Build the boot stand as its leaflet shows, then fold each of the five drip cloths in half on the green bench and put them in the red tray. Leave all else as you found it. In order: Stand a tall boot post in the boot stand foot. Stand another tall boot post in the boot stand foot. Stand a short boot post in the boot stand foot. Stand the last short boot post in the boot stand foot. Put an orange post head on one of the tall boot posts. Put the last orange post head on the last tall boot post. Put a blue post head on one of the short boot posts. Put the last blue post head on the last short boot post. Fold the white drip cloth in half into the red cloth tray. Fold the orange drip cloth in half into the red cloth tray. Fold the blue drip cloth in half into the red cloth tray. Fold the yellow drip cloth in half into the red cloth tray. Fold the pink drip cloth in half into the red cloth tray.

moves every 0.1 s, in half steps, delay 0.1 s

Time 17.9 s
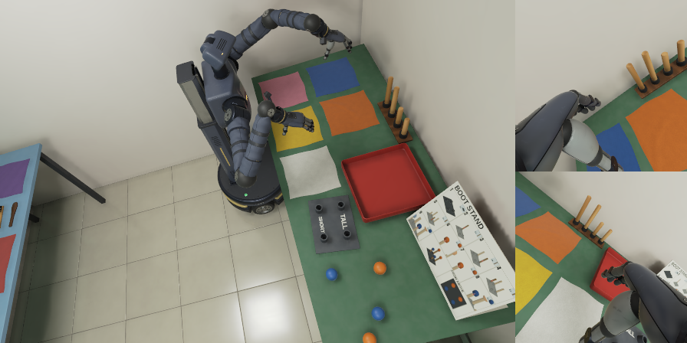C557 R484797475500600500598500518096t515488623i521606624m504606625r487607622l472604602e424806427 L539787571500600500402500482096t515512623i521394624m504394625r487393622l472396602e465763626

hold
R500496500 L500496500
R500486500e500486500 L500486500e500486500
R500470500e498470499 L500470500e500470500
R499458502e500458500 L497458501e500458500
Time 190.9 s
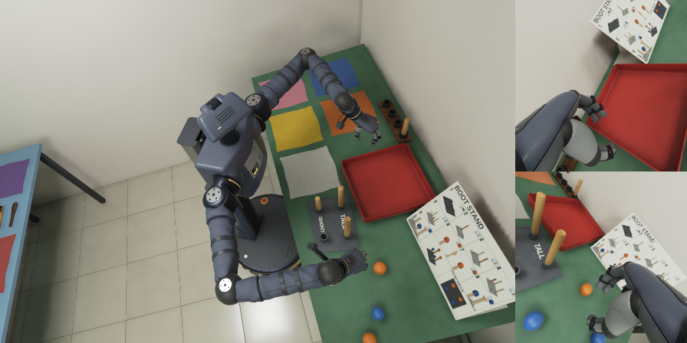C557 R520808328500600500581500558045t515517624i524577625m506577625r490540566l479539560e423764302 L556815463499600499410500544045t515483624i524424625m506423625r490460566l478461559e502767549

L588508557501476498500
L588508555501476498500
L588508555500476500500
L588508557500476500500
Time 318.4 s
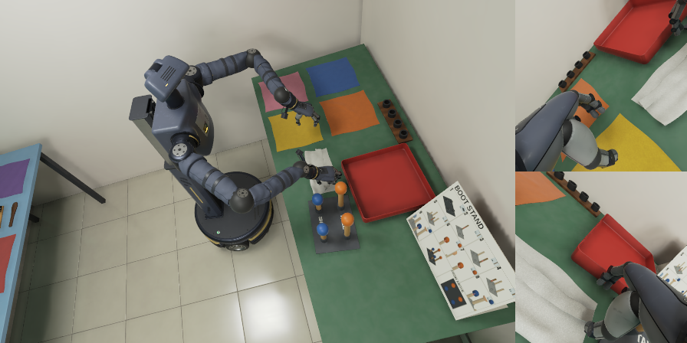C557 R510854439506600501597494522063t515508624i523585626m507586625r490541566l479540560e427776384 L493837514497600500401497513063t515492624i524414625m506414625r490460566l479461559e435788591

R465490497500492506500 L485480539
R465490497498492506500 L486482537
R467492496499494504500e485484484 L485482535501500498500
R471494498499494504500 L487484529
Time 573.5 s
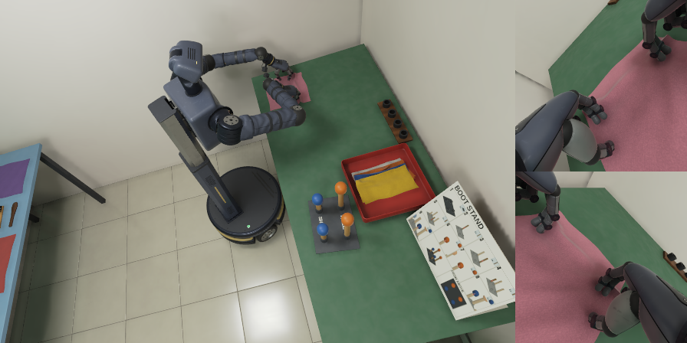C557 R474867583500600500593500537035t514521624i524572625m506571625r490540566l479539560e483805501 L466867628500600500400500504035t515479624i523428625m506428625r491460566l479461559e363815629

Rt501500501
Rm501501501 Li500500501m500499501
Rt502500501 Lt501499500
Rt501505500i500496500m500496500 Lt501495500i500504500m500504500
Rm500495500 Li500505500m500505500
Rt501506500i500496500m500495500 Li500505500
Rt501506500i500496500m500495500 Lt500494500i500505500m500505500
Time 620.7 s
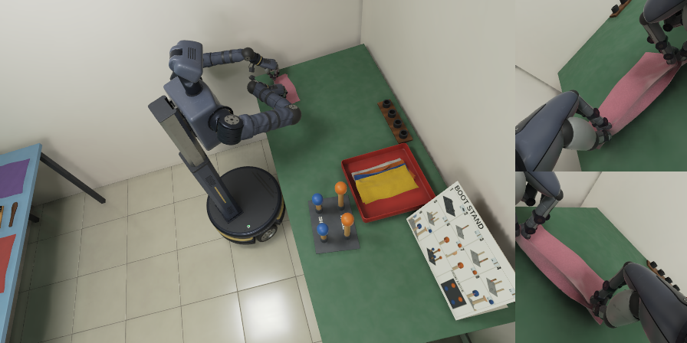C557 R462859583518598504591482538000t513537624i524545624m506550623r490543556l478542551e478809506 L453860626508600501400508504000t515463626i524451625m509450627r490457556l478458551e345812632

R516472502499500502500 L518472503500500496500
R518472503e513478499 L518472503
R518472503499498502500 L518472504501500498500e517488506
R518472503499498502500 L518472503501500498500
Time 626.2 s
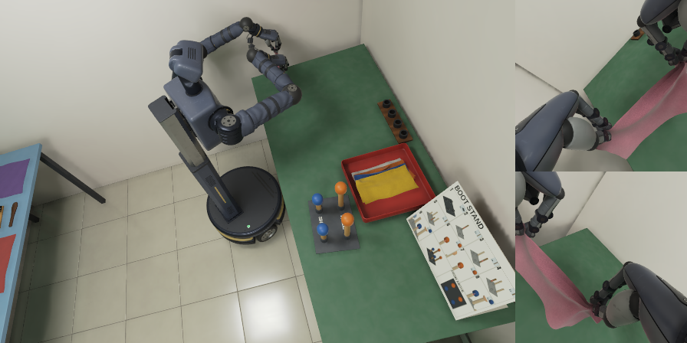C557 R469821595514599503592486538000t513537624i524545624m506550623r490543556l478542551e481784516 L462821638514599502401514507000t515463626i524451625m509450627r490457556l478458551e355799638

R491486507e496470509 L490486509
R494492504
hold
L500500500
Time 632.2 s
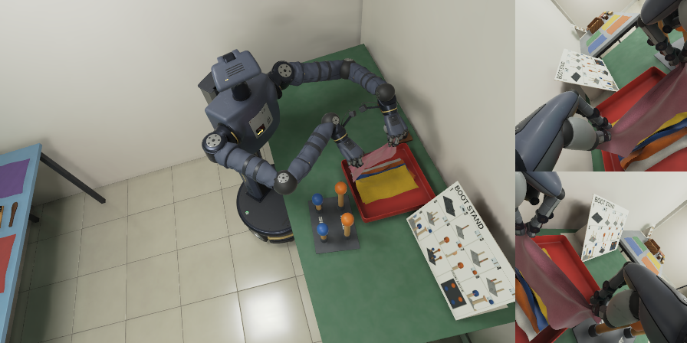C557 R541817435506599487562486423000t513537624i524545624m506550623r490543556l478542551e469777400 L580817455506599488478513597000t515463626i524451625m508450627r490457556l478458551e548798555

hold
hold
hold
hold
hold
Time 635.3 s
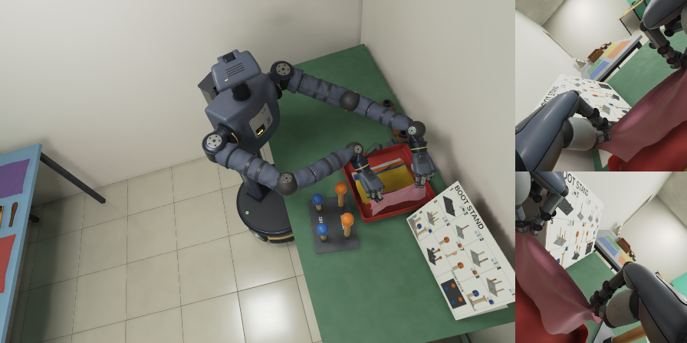C557 R557832399508594466543466416000t513537624i524545624m506550623r490543556l478542551e470785402 L600830409508594466501534594000t515463626i524451625m508450627r490457556l478458551e545799505

R501542509500500500500 L501542509
R502534529502500501500 L503536527503500499500
R504524540502500501500 L507526539
R506518547504500501500 L506520545504502501500
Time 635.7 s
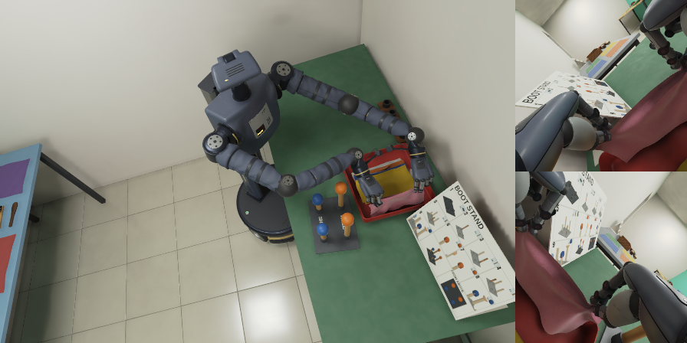C557 R557841400508594466542466416000t513537624i524545624m506550623r490543556l478542551e470791404 L600839410508594466501534594000t515463626i524451625m508450627r490457556l478458551e543802504

R504516546 L506518547504502501500
R501514548504502500500 L504514546504500501500
R501514548504502500500 L501516548504500501500
R499512547504500501500 L499516547506502502500e505510543
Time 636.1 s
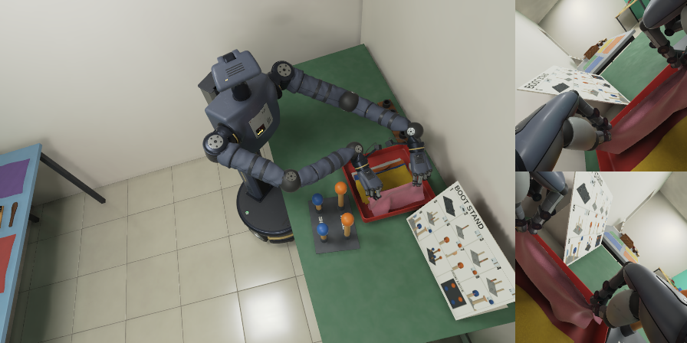C557 R558844409507594468542468415000t513537624i524545624m506550623r490543556l478542551e473794410 L601843418507594468502532595000t515463626i524451625m508450627r490457556l478458551e544806512

R498516546506500502500 L498518544506502500500e506508541
R496518545 L496520544e504512540
R494518545506502502500 L495522543504502501500
R493516540 L494520538506502502500
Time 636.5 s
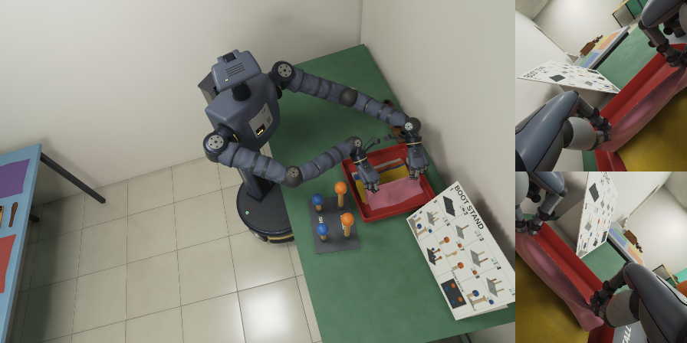C557 R558848420506596471542471414000t513537624i524545624m506550623r490543556l478542551e475796416 L601847429507596471502528596000t515463626i524451625m508450627r490457556l478458551e545809522

R495514535504502501500 L494516532
R495512524 L497512525
R496508518503500499500e504498506 L498508516502502501500
R496504509e502496501
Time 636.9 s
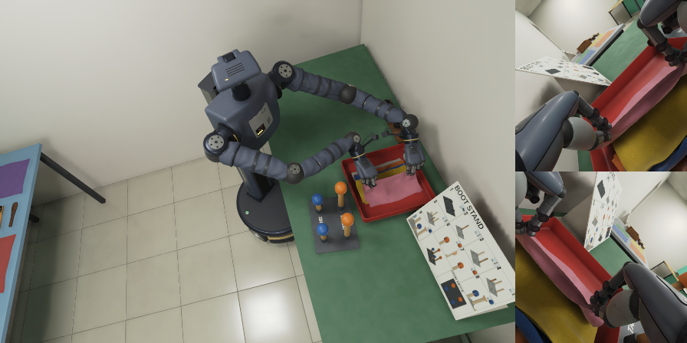C557 R557851428505596474541474413000t513537624i524545624m506550623r490543556l478542551e476798421 L600851437506596474503526596000t515463626i524451625m508450627r490457556l478458551e545811528

L499502502
hold
hold
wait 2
R498500506502500501500 L498500506502500501500
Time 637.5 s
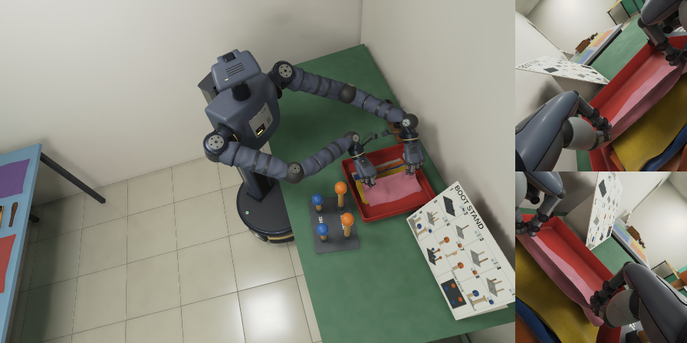C557 R556852429506596474541474412000t513537624i524545624m506550623r490543556l478542551e476798421 L600851438505597475503525597000t515463626i524451625m508450627r490457556l478458551e545811528

R497502514 L495502513
R493504523504500501500 L493506523504500501500
R491506529506500502500 L492506527506500502500
R491508531506500502500 L491508529506500500500
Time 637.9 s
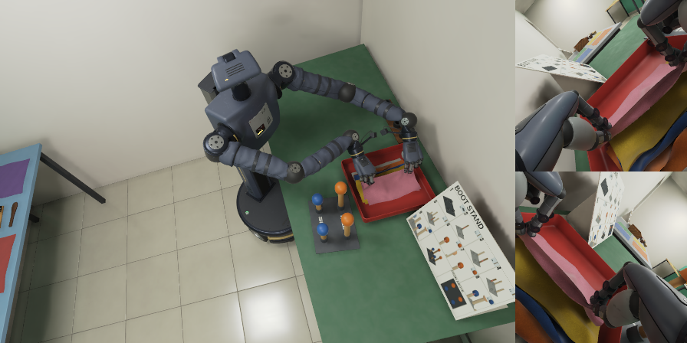C557 R556852432505597477541477412000t513537624i524545624m506550623r490543556l478542551e476798422 L599852441505597477503523597000t515463626i524451625m508450627r490457556l478458551e545812531

R491508529506500502500 L491508529506500500500
R491508529506500500500 L491508529506500502500
R491506529506500500500 L491508529506500502500
R493506525 L493508525
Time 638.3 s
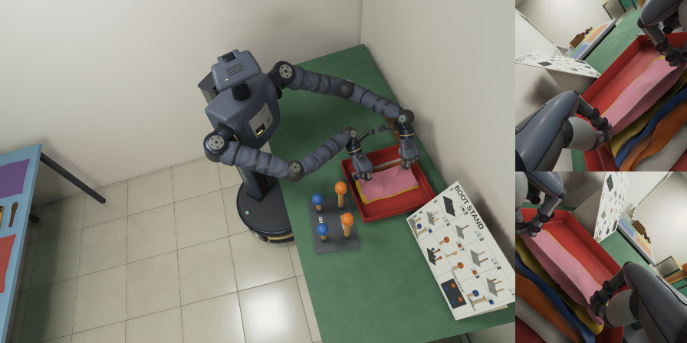C557 R554854439504598481541481411000t513537624i524545624m506550623r490543556l478542551e476800424 L597854448504598481503519598000t515463626i524451625m508450627r490457556l478458551e544812537

R494504517504500501500 L496504518504500500500
R497502507
R499500502 L499500502
hold
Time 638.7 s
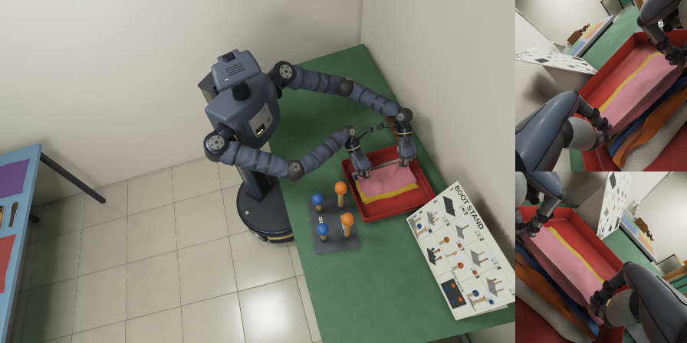C557 R553855442503598483541483411000t513537624i524545624m506550623r490543556l478542551e476801425 L596855451504599483503517599000t515463626i524451625m508450627r490457556l478458551e544812540

hold
R499504502502500501500 L500502500
R499506502504500501500t503510496i499501500m500501500r500499502l500499501 L500506500
R499506502504500500500t503499500i501511502m500510502r500499503l501498505 L498506499
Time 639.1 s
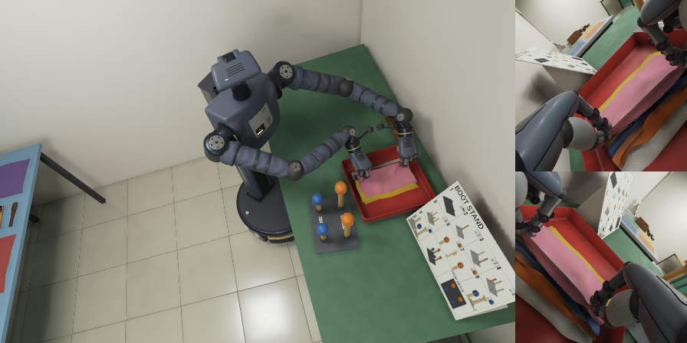C557 R553856442503599484541484410000t513537624i524545624m506550623r490543556l478542551e476801425 L596855451504599483503517599000t515463626i524451625m508450627r490457556l478458551e544812540

R499504504504500500500t502491500i500519501m500516502r500497508l501497506 L500504500
R498502506504500501500t503489501i500518500m500515502l501499507 L500504500
R498500506504500501500i500514500m500508501
R498500506504500501500t500496500i500507499r500500502
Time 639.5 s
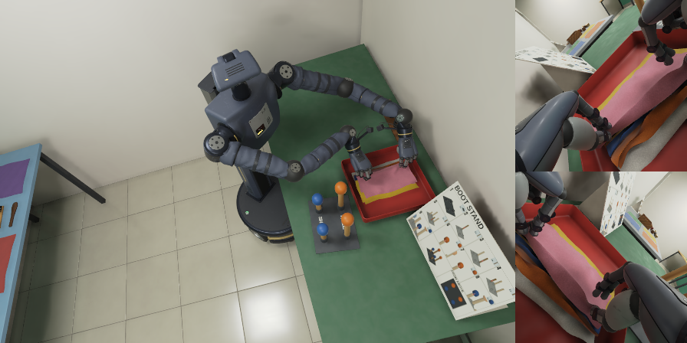C557 R553856443503599487541487410019t515529624i523562625m506565625r490540564l479539558e476802425 L596857451504599483503517599000t515463626i524451625m508450627r490457556l478458551e544813540

R498498506506500500500i500503500r500500502l500500501
R498496506506500500500
R498498506504500501500
R499498504502500501500
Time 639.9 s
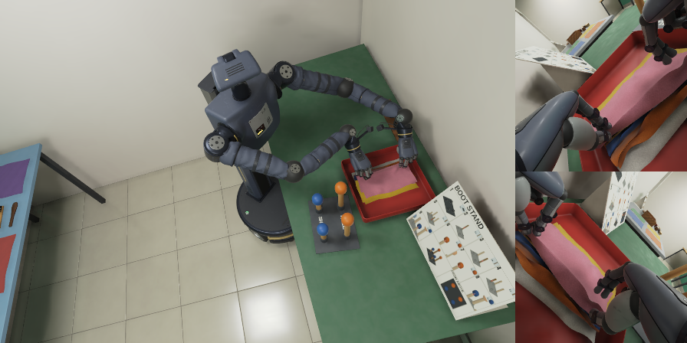C557 R552856445502600490541490409024t515527624i523566625m506566625r490540566l479539559e475802425 L596857451504599483503517599000t515463626i524451625m508450627r490457556l478458551e544813540

hold
hold
hold
R498498499506500502500t500491500i500509500m500510500
R496496500512500502500t500483500i500518500m500518500
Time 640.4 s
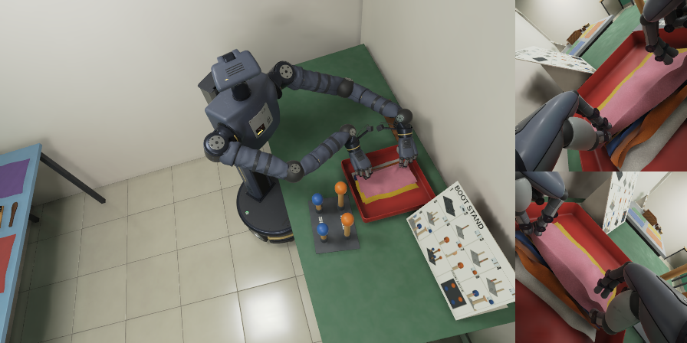C557 R552856445502600491541491409024t515527624i523566625m506566625r490540566l479539559e475802425 L596857451504599483503517599000t515463626i524451625m508450627r490457556l478458551e544813540

R496496499516500502500t500481500i500519500m500520500
R497498497518500504500i500513500e495494479
R500498496518500504500t500493500
R500498496518500503500e495494479
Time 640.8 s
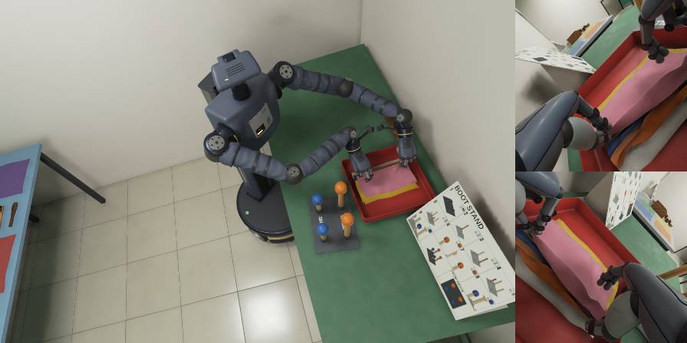C557 R551855445500600500541500409058t515511624i523584625m506584626r490540566l479539559e474802422 L596857451504599483503517599000t515463626i524451625m508450627r490457556l478458551e544813540

R500502496518500503500
R500502496514500503500e494492483
R497506497512500502500
R499508497510500502500
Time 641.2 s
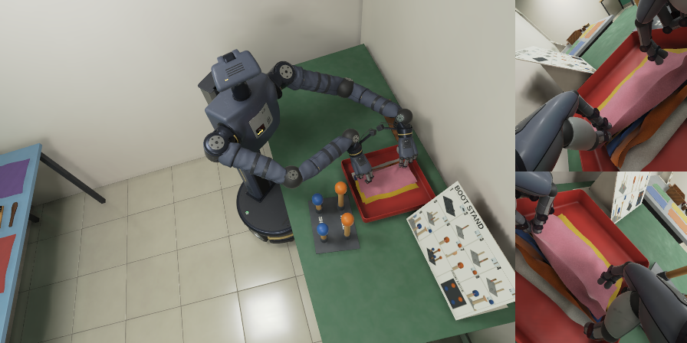C557 R551856445497599514541514410066t515506624i524587625m506588625r490540566l479539559e474800418 L596857451504599483503517599000t515463626i524451625m508450627r490457556l478458551e544813540

R499512497507500503500
R498514499504500501500
R497514501
R497512503
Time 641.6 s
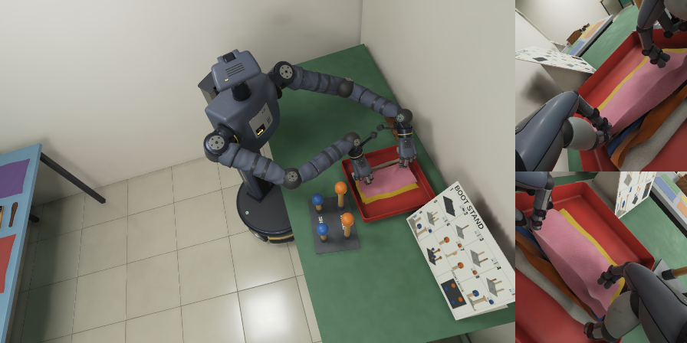C557 R551858445496598520541520411066t515506624i524587625m506588625r490540566l479539559e473801417 L596857451504599483503517599000t515463626i524451625m508450627r490457556l478458551e544813540

R497510503
R499508504
R500504506502500501500
R499500508
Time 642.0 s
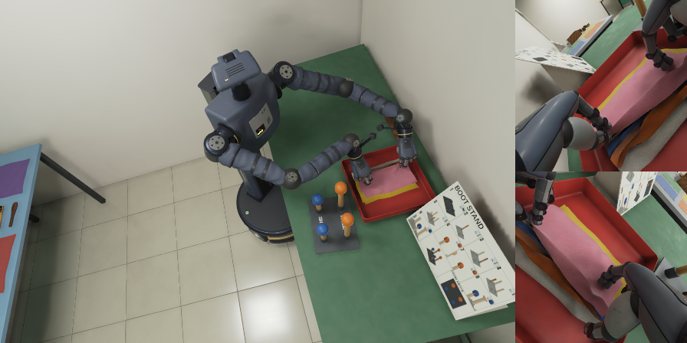C557 R551860445496598520541520411066t515506624i524587625m506588625r490540566l479539559e472803417 L596857451504599483503517599000t515463626i524451625m508450627r490457556l478458551e544813540

R498498510
R496498511
R496498511
R498496512
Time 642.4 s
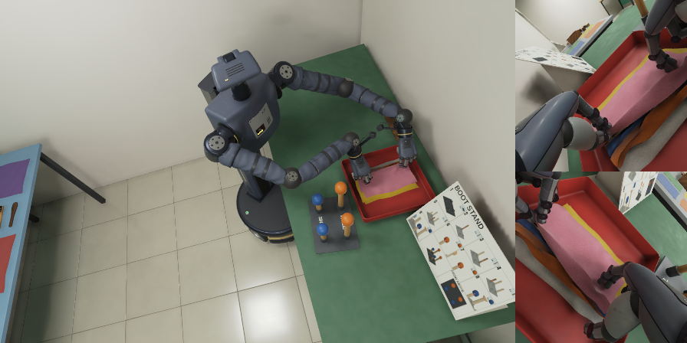C557 R550860447495598520541520411066t515506624i524587625m506588625r490540566l479539559e473803418 L596857451504599483503517599000t515463626i524451625m508450627r490457556l478458551e544813540

R498496512
R498498510
hold
hold
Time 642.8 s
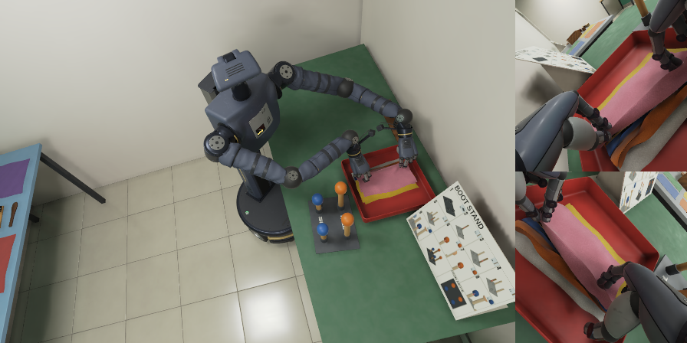C557 R550860450496598520541520411066t515506624i524587625m506588625r490540566l479539559e473803419 L596857451504599483503517599000t515463626i524451625m508450627r490457556l478458551e544813540

hold
R500498500
R499498502
R498498506
R498500510
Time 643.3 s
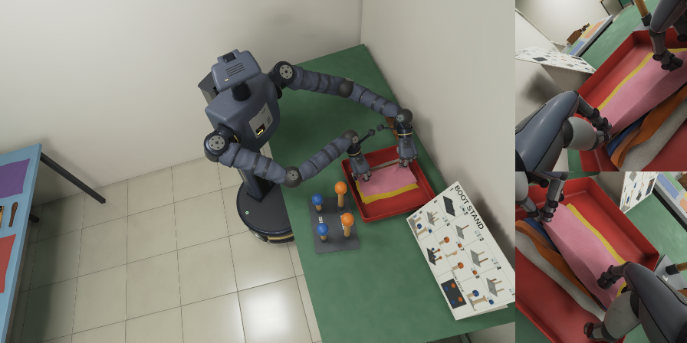C557 R550859450495598520541520411066t515506624i524587625m506588625r490540566l479539559e473803419 L596857451504599483503517599000t515463626i524451625m508450627r490457556l478458551e544813540

R498500512
R498500512
R496500511
R496500509
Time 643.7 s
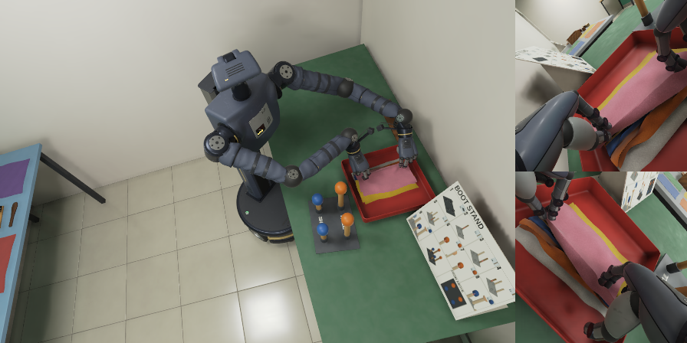C557 R549859453495598520541520411066t515506624i524587625m506588625r490540566l479539559e473803420 L596857451504599483503517599000t515463626i524451625m508450627r490457556l478458551e544813540

R498500510
R499500508
hold
hold
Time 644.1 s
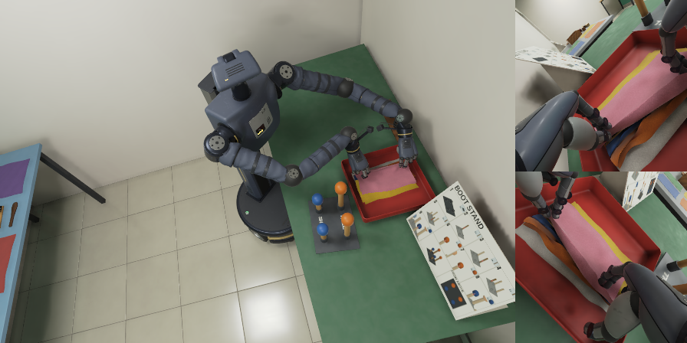C557 R549860454495598520541520411066t515506624i524587625m506588625r490540566l479539559e474804421 L596857451504599483503517599000t515463626i524451625m508450627r490457556l478458551e544813540

hold
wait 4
R499500502 Lt501480493i498507497m497508495r500500501l500500501
R498500506 L499500502t500493496i501495501m499498497r500501502l501502504
R497498507e503492499 L499500504t500506498i500486501m499487499r500502506l501502506
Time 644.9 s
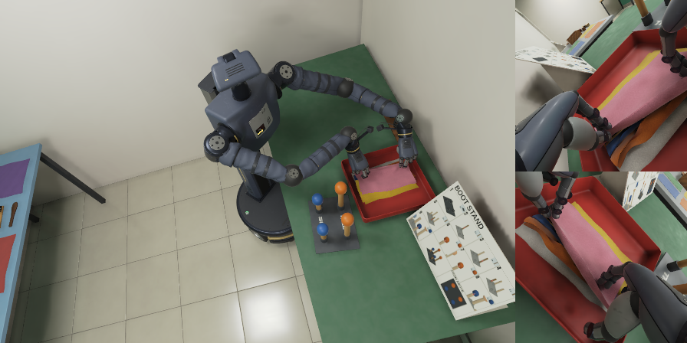C557 R549860454495598520541520411066t515506624i524587625m506588625r490540566l479539559e474804422 L596857451504599483503517599000t515463626i524451625m508450627r490457556l478458551e544813540

R498496506 L497500507t500510499i500483501m499486500r500502509l501502507
R499492504 L497498507t500512500i500484500m499485500
R499486502 L498498506t500507500i500491499m499493500l500501503
R501480498498500499500 L498498506502500501500i500497499
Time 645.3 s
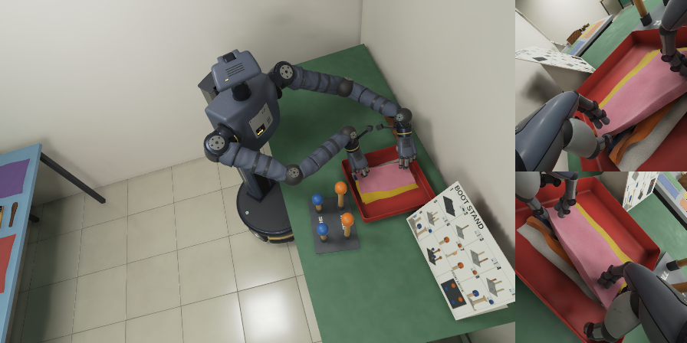C557 R549859456495598520541520411066t515506624i524587625m506588625r490540566l479539559e474802422 L596857452504599483503517599020t515471624i524436626m506436626r490459564l479461558e544813541

R501476496496500499500e507478494 L498498506504500501500
R501474496493500497500e508472495 L500498506504500501500m500501500
R499474497492500499500e508472497 L500498506504500501500
R498484499
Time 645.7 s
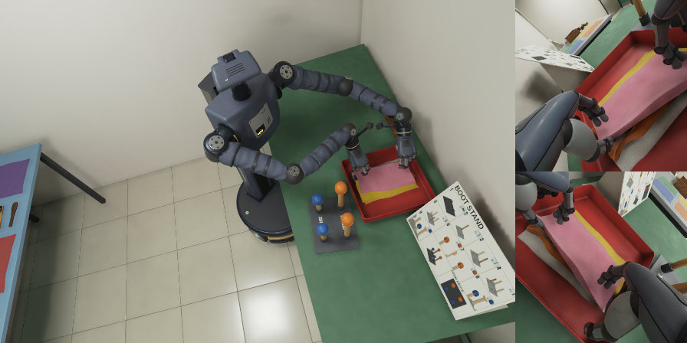C557 R549854455497598517541517410066t515506624i524587625m506588625r490540566l479539559e475799421 L595856453503599485503515599025t515473624i524434625m506433626r490459566l478461559e544813542

R500494500498500499500 L499498502
hold
hold
R500494500t500497500i500503500m500503500 L498492499t500505500i500495500m500495500
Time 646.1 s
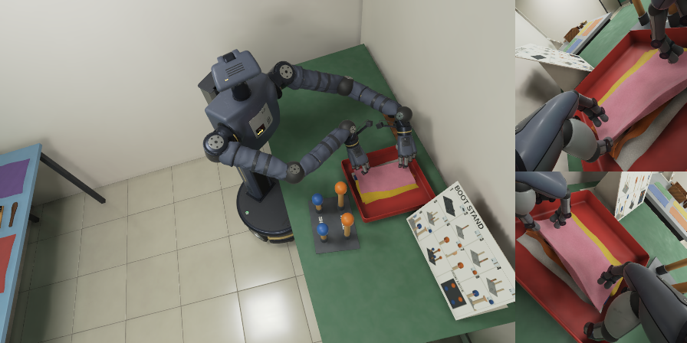C557 R549852455497599515541515410066t515506624i524587625m506588625r490540566l479539559e476797421 L595856454503599486502514599024t515473624i524434625m506434625r490459566l478461559e544812542

R500486500t500489500i500512500m500511500 L498484499t500513500i500487500m500487500
R498478499t500483499i500518499m500518500 L500474500t500521500i500479500m500480500
R496472499i500514499 L499468502t500526500i500476500m500475500
R496464499500498500500t500491499 L496462505t500527499i500477500m500473499
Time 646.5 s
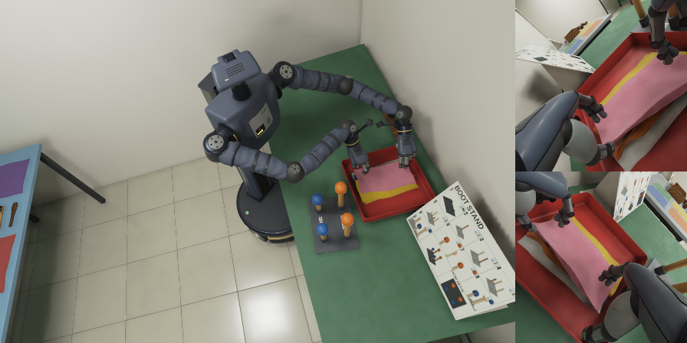C557 R549849455497599515541515410087t515496624i524599626m506598626r490540566l479539559e476795420 L595853454503599486502514599047t515484624i524422625m506422626r490459566l478461560e544811542

R497458501498496499500i500501500e504466489 L493456506502496501500t500520499i500484500m500479500
R493454502496492499500e504454482 L492448510502492501500
R489448500494488498500e504456482 L488442515502488501500i500495499m500496500
R485444501494484498500e500460478 L481438521504484501500
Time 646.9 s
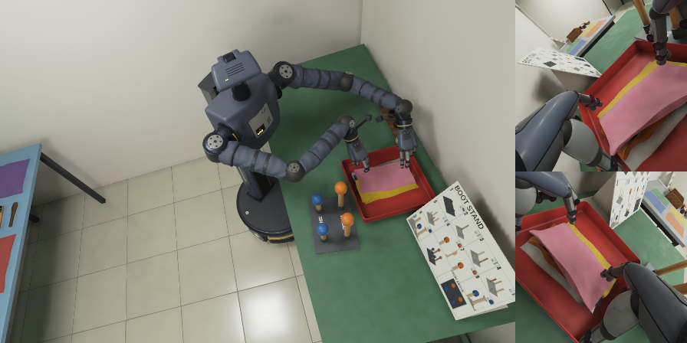C557 R548841455497599514544513411096t515487623i524605625m506606625r490540566l479539559e477789418 L594844455503599487500513599096t515512623i524397625m506394626r490459566l478461560e546808546

R483442500493480497500e497454475 L477438526506480502500
R480446501491476496500e494446472 L471440532505476504500
R477450500489474496500e493452474 L469442537505476504500
R472452500489476496500e489460472 L464446544506476502500e497466554
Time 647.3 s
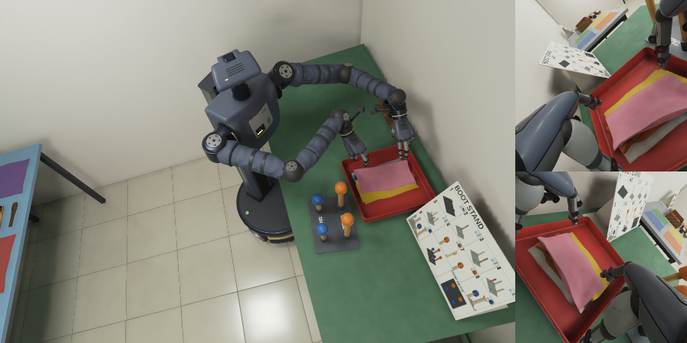C557 R545830455498600509555508417096t515487623i524604625m506606625r490540566l479539559e476779412 L590832460503599490487510599096t515512623i524395624m506394625r490459566l478461560e546803555

R470454499491476496500 L461450547506476502500e493462557
R468458501493478497500 L458456548505478504500
R468462501493482497500 L460460549505482504500
R470470499494488498500e486466480 L460468549503488503500
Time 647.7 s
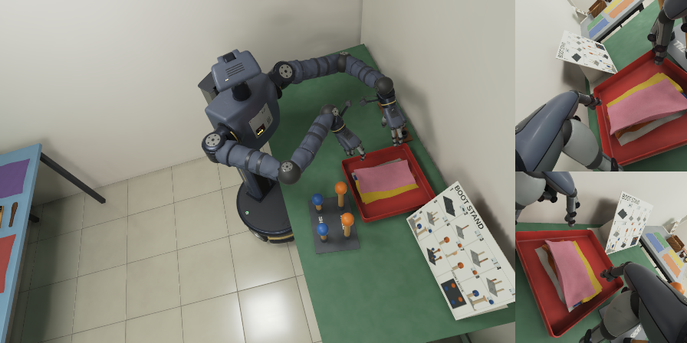C557 R538819455501600500571499429096t515487623i524604625m506606625r490540566l479539559e473772406 L582820471503600495468506594096t515512623i524395624m506394625r490459566l478461560e544796567

R475476499496492499500e490458488 L464472544502492501500
R479482499e491466490 L471480538502496501500
R483486500500498500500 L476484529
R487492500 L482492519501500503500
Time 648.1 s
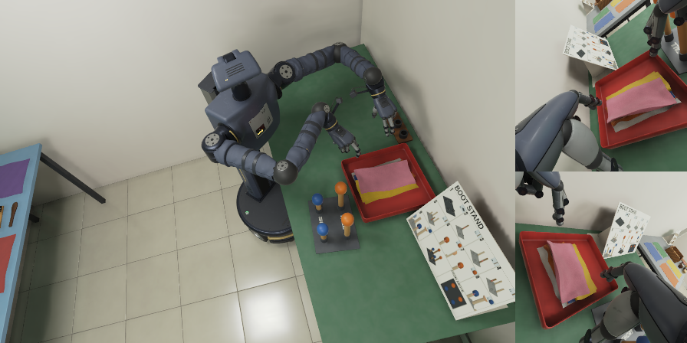C557 R533814454503600497575496434096t515487623i524604625m506606625r490540566l479539559e471764403 L574814481503600497461504592096t515512623i524395624m506394625r490459566l478461560e540790577

R492494499 L491494512
L496498505
hold
hold
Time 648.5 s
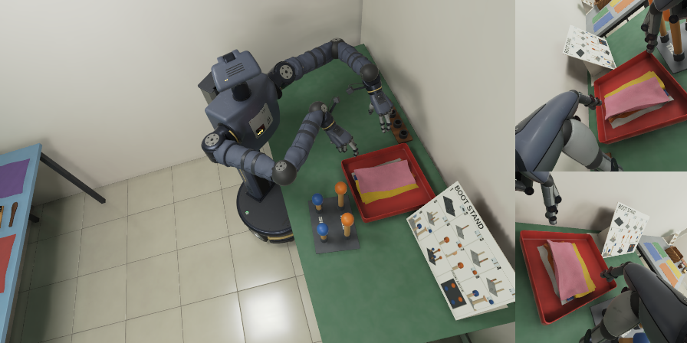C557 R531813454503600497575496434096t515487623i524604625m506606625r490540566l479539559e470763402 L571813484502600497461503592096t515512623i524395624m506394625r490459566l478461560e539787581

hold
L500498500
hold
hold
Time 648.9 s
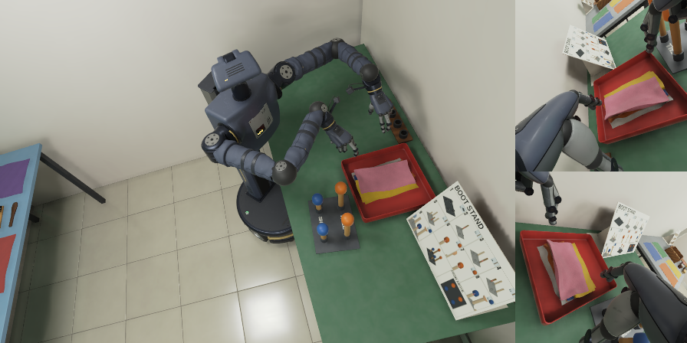C557 R531813454502600497575496434096t515487623i524604625m506606625r490540566l479539559e470763402 L571813484502600497461503592096t515512623i524395624m506394625r490459566l478461560e539787581

hold
hold
hold
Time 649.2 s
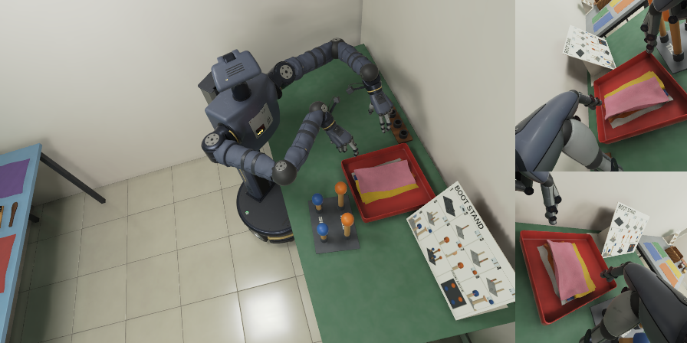C557 R531813454502600497575496434096t515487623i524604625m506606625r490540566l479539559e470763402 L571813484502600497461503592096t515512623i524395624m506394625r490459566l478461560e539787581

hold
hold
hold
hold
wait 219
done
